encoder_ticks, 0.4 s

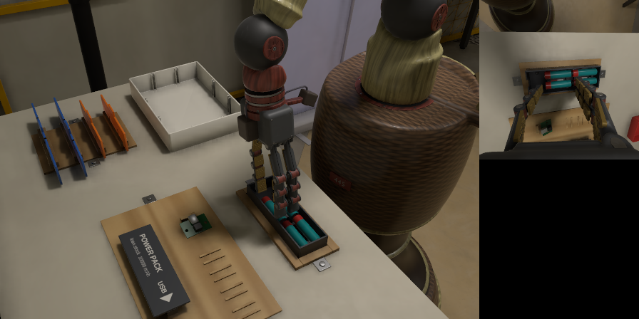R joints 1 -2 39 107 18 36 -1, 483 39 56, 4 18 -98, 25 95 18, 75. Torso joints 129. Camera 951 455 650, -53 -56 -64, -73 69 -1
2064,2022,2494,3260,2251,2454,2032,75,129

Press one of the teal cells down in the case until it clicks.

2064,2015,2484,3261,2244,2471,2041,75,129
